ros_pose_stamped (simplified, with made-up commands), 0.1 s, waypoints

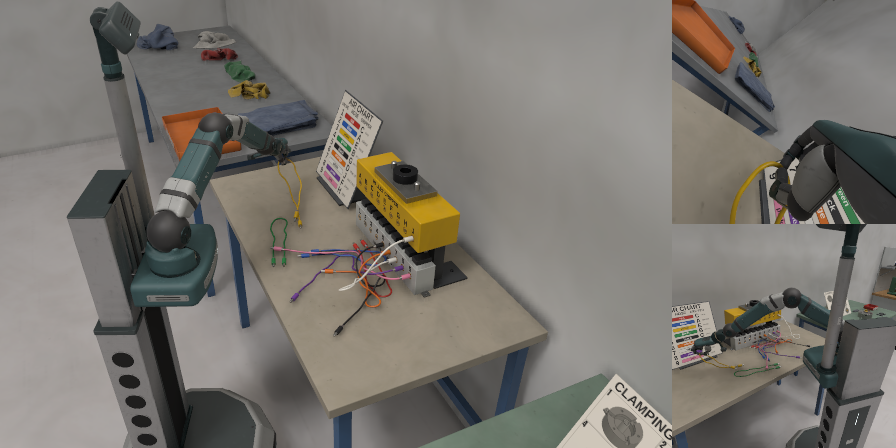R 323 732 975, 27 29 -92, 12 93 33, 0, tips 18 38 106, 19 53 108, 7 45 62. Base. Camera 516 -1315 2060, 0 83 -56, 100 0 -1
pose: {position: {x: 0.3226, y: 0.7319, z: 0.9752}, orientation: {x: 0.084, y: 0.975, z: 0.161, w: 0.126}}
gripper: {position: 0.0000}
thumb: {thumb_x: 0.0184, thumb_y: 0.0378, thumb_z: 0.1062}
index: {index_x: 0.0191, index_y: 0.0528, index_z: 0.1079}
middle: {middle_x: 0.0066, middle_y: 0.0452, middle_z: 0.0625}
base: {forward: 0.0000, left: 0.0000, turn_left: 0.000}

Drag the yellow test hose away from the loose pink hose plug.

pose: {position: {x: 0.2437, y: 0.7398, z: 0.9106}, orientation: {x: 0.032, y: 0.988, z: 0.111, w: 0.104}}
thumb: {thumb_x: 0.0194, thumb_y: 0.0487, thumb_z: 0.0997}
index: {index_x: 0.0215, index_y: 0.0422, index_z: 0.1014}
middle: {middle_x: 0.0066, middle_y: 0.0452, middle_z: 0.0615}
base: {forward: -0.0001, left: 0.0000, turn_left: 0.000}
